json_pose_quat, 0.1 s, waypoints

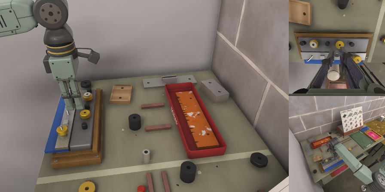R 749 -24 102, 0 0 -100, -81 -58 0, 18. Base. Camera 391 -442 484, 71 39 -59, 47 -88 -3
{"arm": {"position": [0.749, -0.024, 0.102], "rotation": [0.001, 0.889, -0.458, -0.001], "gripper": 0.018}, "base": [0.000, 0.000, 0.000]}

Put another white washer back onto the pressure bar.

{"arm": {"position": [0.743, 0.005, 0.106], "rotation": [0.000, 0.888, -0.461, 0.000], "gripper": 0.016}, "base": [0.001, 0.000, 0.000]}
